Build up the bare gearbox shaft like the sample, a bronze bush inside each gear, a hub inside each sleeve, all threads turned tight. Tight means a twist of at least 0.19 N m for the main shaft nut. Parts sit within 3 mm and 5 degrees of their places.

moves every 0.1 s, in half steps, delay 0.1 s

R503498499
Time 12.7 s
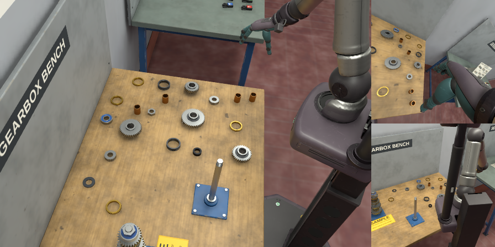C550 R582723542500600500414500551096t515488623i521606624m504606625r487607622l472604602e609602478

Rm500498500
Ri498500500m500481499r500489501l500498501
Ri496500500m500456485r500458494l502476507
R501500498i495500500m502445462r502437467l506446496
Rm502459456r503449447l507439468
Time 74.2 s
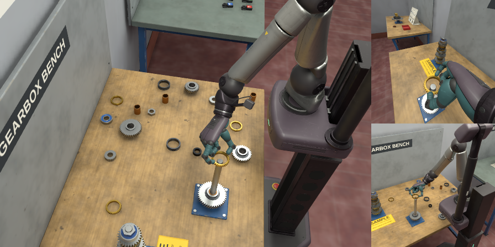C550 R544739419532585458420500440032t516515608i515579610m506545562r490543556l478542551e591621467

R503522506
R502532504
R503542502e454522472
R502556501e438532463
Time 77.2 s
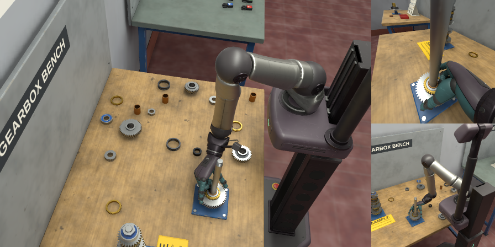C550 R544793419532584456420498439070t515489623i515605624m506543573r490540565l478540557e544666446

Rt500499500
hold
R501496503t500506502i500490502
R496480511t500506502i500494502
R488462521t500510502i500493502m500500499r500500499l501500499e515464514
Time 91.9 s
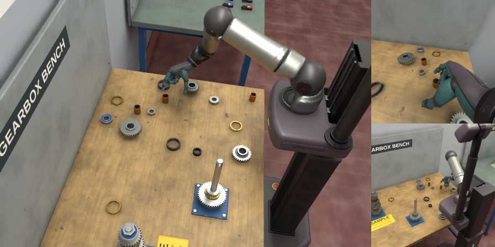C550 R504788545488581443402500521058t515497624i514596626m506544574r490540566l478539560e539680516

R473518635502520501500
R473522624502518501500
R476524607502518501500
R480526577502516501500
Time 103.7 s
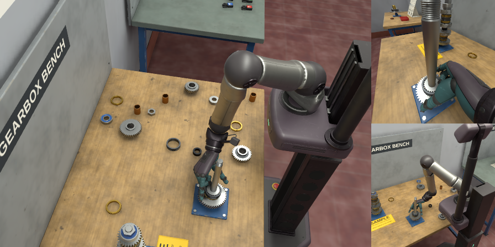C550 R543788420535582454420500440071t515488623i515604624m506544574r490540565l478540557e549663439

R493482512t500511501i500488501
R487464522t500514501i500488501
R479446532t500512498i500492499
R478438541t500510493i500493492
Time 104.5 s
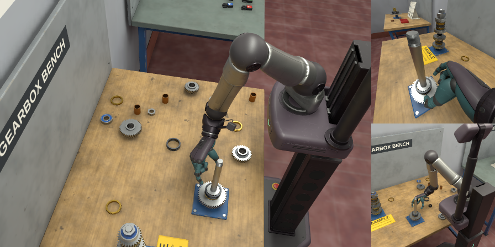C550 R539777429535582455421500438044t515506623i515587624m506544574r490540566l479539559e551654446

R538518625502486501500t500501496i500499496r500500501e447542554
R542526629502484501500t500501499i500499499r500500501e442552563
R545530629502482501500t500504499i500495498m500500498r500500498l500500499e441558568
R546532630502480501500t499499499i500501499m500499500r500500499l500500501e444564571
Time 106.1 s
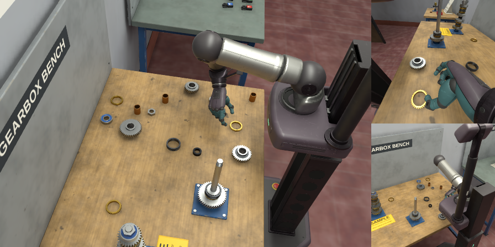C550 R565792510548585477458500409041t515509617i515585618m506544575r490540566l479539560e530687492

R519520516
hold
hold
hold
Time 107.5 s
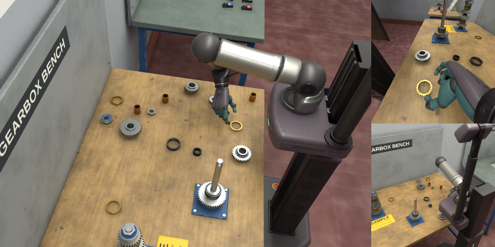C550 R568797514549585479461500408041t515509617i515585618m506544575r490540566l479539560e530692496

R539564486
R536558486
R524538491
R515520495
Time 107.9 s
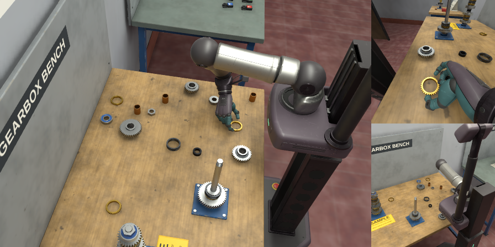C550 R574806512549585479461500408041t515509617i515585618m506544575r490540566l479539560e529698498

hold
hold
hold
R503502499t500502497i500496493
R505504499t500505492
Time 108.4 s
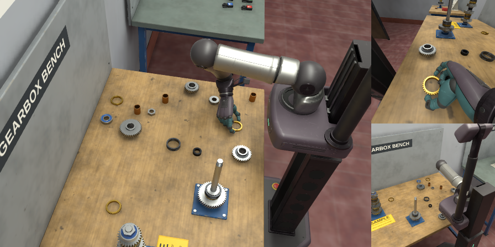C550 R574808512549585479461500408041t515509617i515585618m506544575r490540566l479539560e529700499

R505506499i500496493
R505508499t501504493i501496495
R505508499t501504496i501495496
R505506499t500500502i500499501
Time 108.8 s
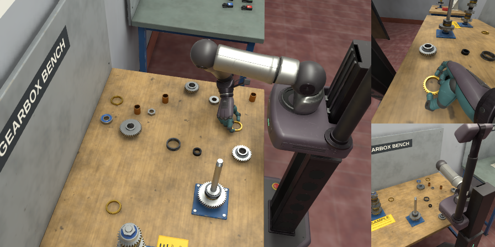C550 R575808512549585479461500408033t516514609i516580609m506544575r490540566l479539560e529701499

Rt499502502i500497501m500500498r500500498l500500498
R504504498t498503502i500496501m500500497r500500497l501500497
Rm500500497r500500497
Rm500500497r500500497l501500497
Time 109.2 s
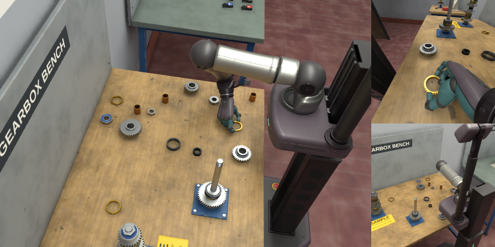C550 R575809511549585479461500408033t516514610i516579609m506544572r490540563l479539558e529701499

Rm500500497r500500497
hold
Rm500500497r500501498l500501498
hold
R503496499t500504500m500500497r500501498
R503480499
R500460488r499501499l500501499
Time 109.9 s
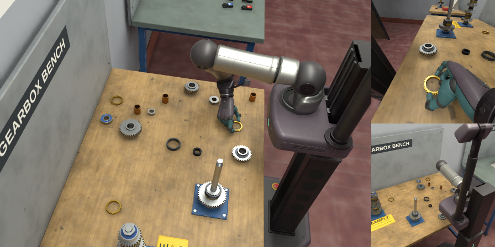C550 R575809511549585479461500408033t516514610i516579609m506544567r490541560l479540554e529701499

R491438469500504500500t500504499
R477422445500506500500t500505499i501496499m500500499r500501499l500501499
R467412422500510500500m500501498r500501498l500501498e503410420
R461408405500510500500
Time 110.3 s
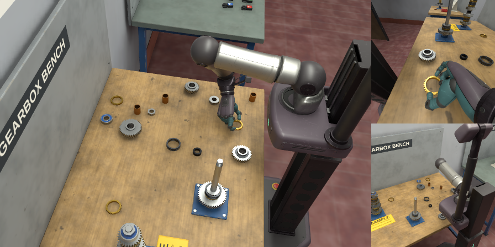C550 R574801507549585479460500409031t516515610i516579610m506544566r490542558l478541553e529694495

R457406396498510499500m500501498r500501498
R455406392498510499500
R455408392498510499500
R454408394500510500500
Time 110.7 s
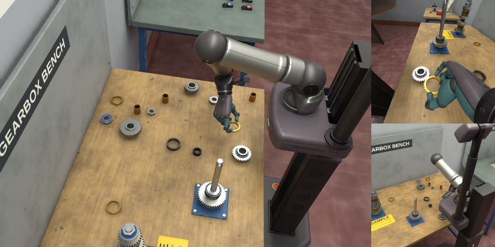C550 R567786492547585476455501411032t515515610i516579610m506545563r490543556l478542551e532677479

R454408394499512502500
R453406395499512502500e584392410
R453404395497512501500
R451402399498514499500
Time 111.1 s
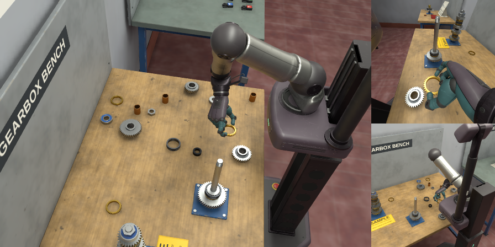C550 R559771474546585474449501414032t515515610i516579610m506545563r490543556l478542551e542658463

R451400401498514499500
R452396404498516499500
R455394408499518502500
R456392409499520502500
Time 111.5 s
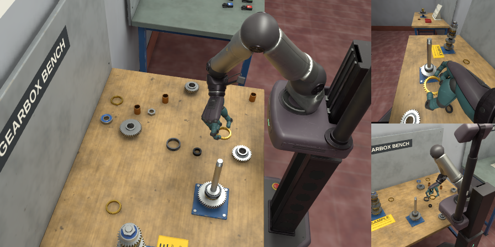C550 R550755458544585470443501418032t515515610i516579610m506545563r490543556l478542551e560641452

R459394408499524502500
R468406397498526499500
R481426384498530499500e626448514
R496460377498530499500
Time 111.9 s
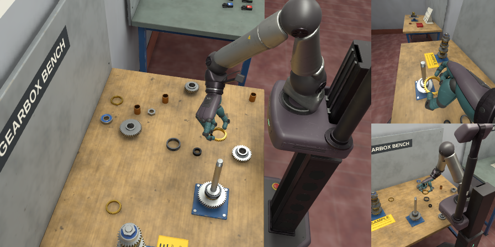C550 R543739442540585465434501425032t515515610i516579610m506545563r490543556l478542551e583628452

R511494383499528502500
R518522406499522502500
R517534440499516502500
R511532469
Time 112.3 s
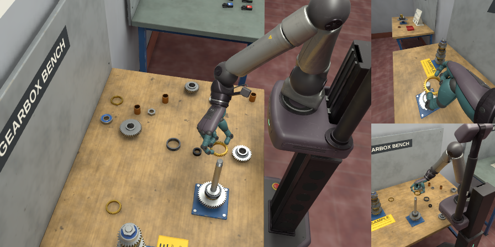C550 R542735423534585459423500436032t515515610i516579610m506545563r490543556l478542551e596623452

hold
R501510498500502500500
R502502501
hold
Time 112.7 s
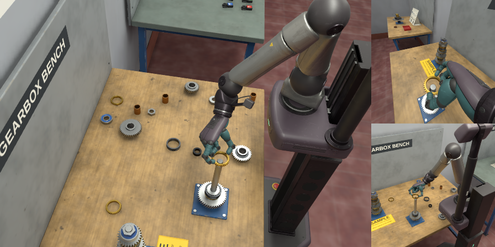C550 R543739419532585458421500439032t515515610i516579610m506545563r490543556l478542551e595625449

hold
R502506504502500501500
R502514504
R502524504
R501530503502500501500
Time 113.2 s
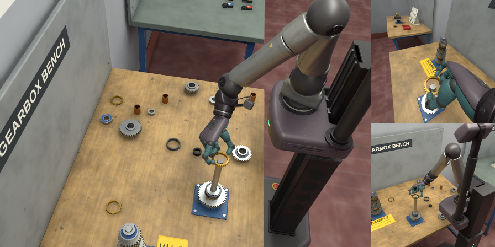C550 R543740419532585458420500439032t515515610i516579610m506545563r490543556l478542551e595625448

R501538503
R501546503e462534454
R503562502e449548442
R503578502
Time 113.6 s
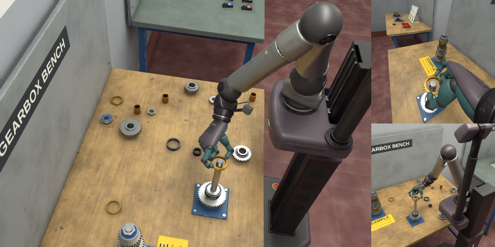C550 R543746419532585459421501439032t515515610i516579610m506545563r490543556l478542551e590629443

R503598502
R501612503
R501620503t501505498e408612432
R501620503e414618437
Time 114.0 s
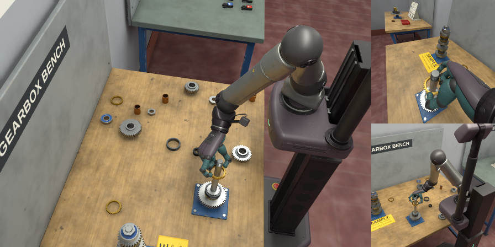C550 R543761419532585459421501439032t515515610i516579610m506545563r490543556l478542551e578640433

R503610502e428612448
R503596502e441600463
R502574504e457576475
R502552504
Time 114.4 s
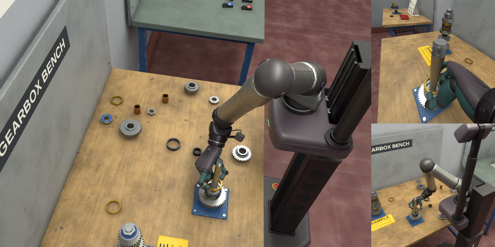C550 R543779419532585459421501439032t516515609i516579610m506545563r490543556l478542551e565659424

R503528502
hold
hold
hold
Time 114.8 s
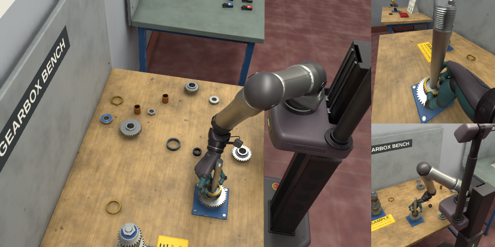C550 R543786419532585459421501439032t516515609i516579610m506545563r490543556l478542551e561666422

Rt500504500i499496500
Rt501502504i499499505
Rt501496510i498510512m500499503r500500501
Rt499485514i498525512m500498507r500499502l501499502
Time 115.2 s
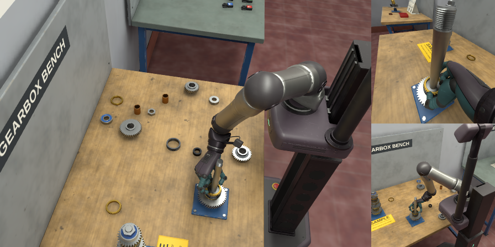C550 R543786419532585459420500439032t517515611i515579613m506545563r490543556l478542551e561666422

Rt498475510i499521508m500500508r500499505l500499503
Rt497480504i502514502m500500506r500498508l500499505
Rt501488500m500500505l500499503
Rt500496500r500500503
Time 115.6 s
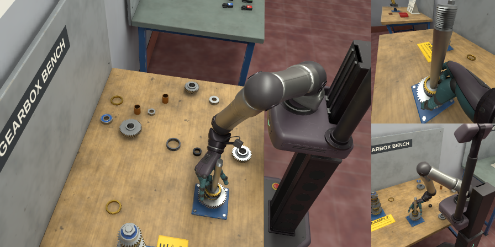C550 R544786419532585459420501439068t515491623i514605624m506544572r490541563l478541555e561666422

Rt500498500r500500502l500500502
Rt499499500
Rt500499500l500500502
R501496503t500505501i500490502l501499502
R494480510t500511501i500483501
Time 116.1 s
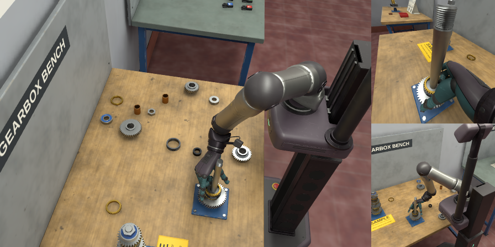C550 R544786419532585459420501439071t515488623i515606624m506544574r490540566l478540558e561666422

R486462520t500514501i500485501
R480444530t500511501i500490500
R476436537t500506499e514448531
R469446549500504500500t500504498e501462533
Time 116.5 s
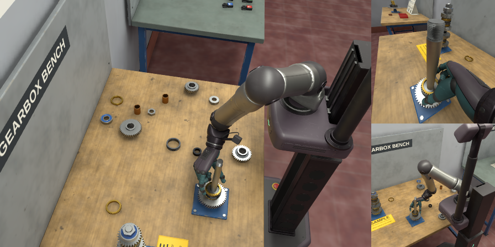C550 R542781421532586459420501439048t515503626i515588625m506544574r490540566l479539559e562661425

R458462563498506499500t500498500i500497500e482482534
R444482583498508499500t500503501i500492500m500500498r500500498l500500499
R431498601498508499500t500502500i500499500m500500501r499500500l500499500
R426508614498510499500t500508500i500497500m500500499r500500499l500500499
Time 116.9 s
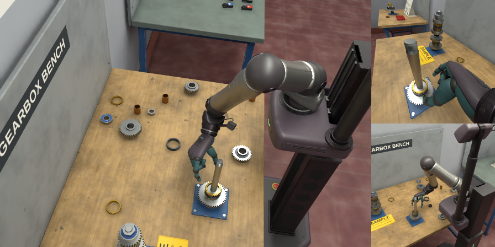C550 R535774430531585458419501442045t515504625i516583626m506544574r490540566l479539559e560657430

R422512619498510499500t500499499i500505500m500500501r500500501l500500501e424542566
R423516622500512500500i500503500e427552564
R421518621500512500500t500499500
R422520619500512500500t500502500
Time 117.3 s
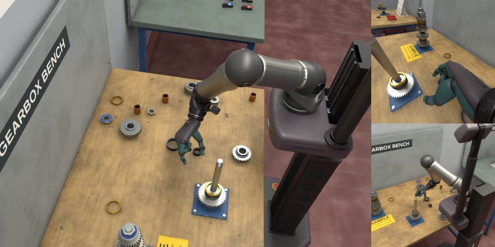C550 R522776448529585456416501446042t515506625i515584626m506544574r490540566l479539559e548663441

R422520619498512499500
R422520619498514499500
R421520621498516499500
R421516621497522501500e458552582
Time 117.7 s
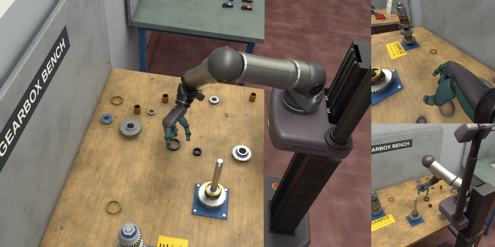C550 R509779467527584453412501452041t515508625i515585626m506544574r490540566l479539560e538672453

R423512622497528501500
R425506623497528501500
R427504624497526501500
R427506624497522501500
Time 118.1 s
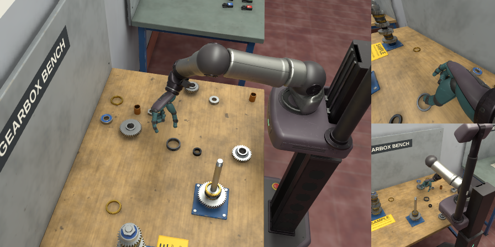C550 R496782486520583449407501464041t515508625i515585626m506544574r490540566l479539560e532679467

R427508624497518501500
R428510622499516502500
R428512622499514502500
R426514621500516500500
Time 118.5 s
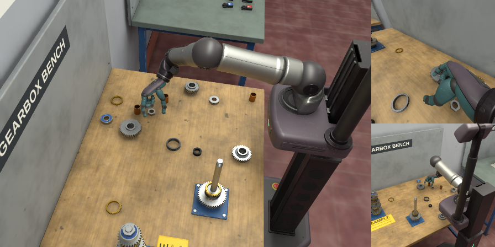C550 R484783506515582445403501474041t515508625i515585626m506544574r490540566l479539560e529686483

R425518618500516500500
R431522608500514500500
R439526594499512502500
R455528564499510502500
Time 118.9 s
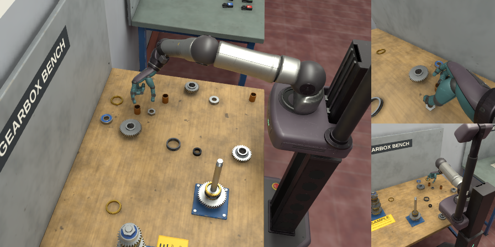C550 R472786526511582444402501482041t515508625i515585626m506544574r490540566l479539560e530697499

R470526538499510502500
R485518514
hold
hold
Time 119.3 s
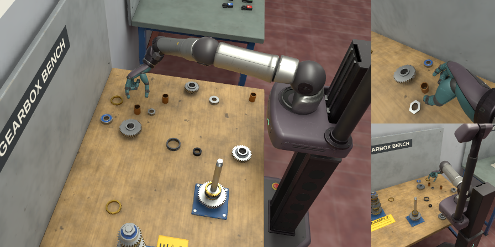C550 R465790534508582443401501487041t515508625i515585626m506544574r490540566l479539560e532705508

hold
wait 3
R501508494t500504500i500496500
R504520486
R504532477t500504500i500496500
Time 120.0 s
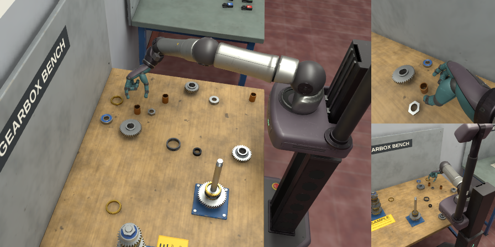C550 R465791534507582443401500488040t515509625i515584626m506544574r490540566l479539560e532705508

R505540473t500504500i500495500
R506540471i500495500
R506538474t500503500i500495500
R505528480t500504500i500495500
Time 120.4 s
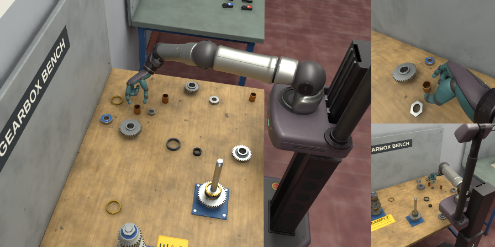C550 R465797530507582443401500487032t515514625i515578626m506544574r490540566l479539560e531708506

R505520484t500504500i500494500
R503510490t500504500i500494500
Rt500504500i500494500
Rt500505500i500494500
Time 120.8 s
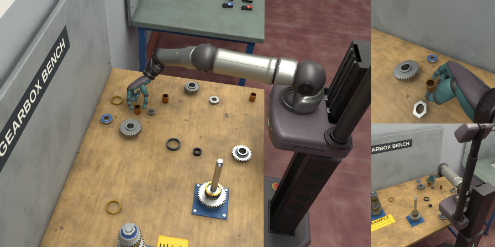C550 R466801527508582443401500487024t515518625i516571626m506544574r490540566l479539560e531710505

Rt500505500i500494500
Rt500505500i500494500
Rt500505500i500493500
Rt500501500i500496499
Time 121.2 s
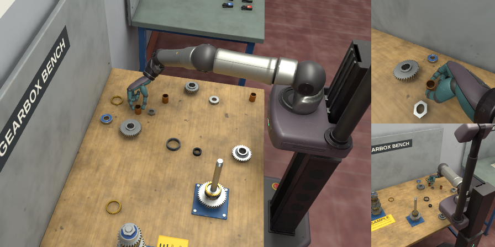C550 R466801527507582443401500487016t515523625i516565626m506544574r490540566l479539560e531710505

Rt500508498i501491497m500500499r500500499l500500499
Rt501515496i502485495m500500497r500500497l501500497
Rt501519495i502483494
Ri503483494m500500497r500500497l501501497
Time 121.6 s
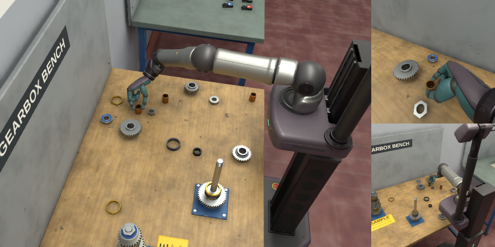C550 R466801527507582443401500488014t515524625i515563626m506544573r490540565l479539559e531710505

Rt501519495i503482494m500500497r500500497l501500497
R500490500m500500497l500500498
R501476498m500500497r500500497l500500498
R508456491500498500500e494468475
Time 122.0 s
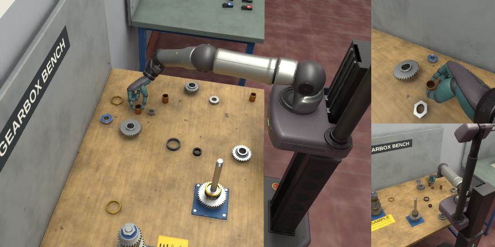C550 R466801527507582443401500488014t515525624i515563626m507544569r490540561l479539555e531710505

R522442474500496500500t502519495m500500497r500501497l500501498
R539430453500492500500
R555420430500490500500m500500497l500501498
R566416416500490500500m500500497r499501498
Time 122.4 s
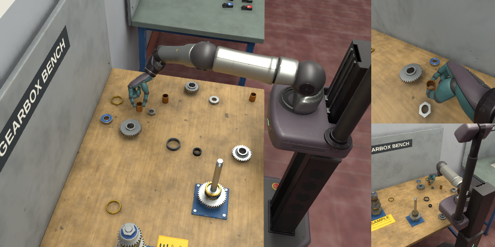C550 R468794524508582443401500486014t514525624i515563626m507544566r490541558l479540553e529702499

R574416407500490500500
R578418404500490500500
R579418403500488500500t503518495m500501499r500502499l500501499
R580420401498488499500e528410410
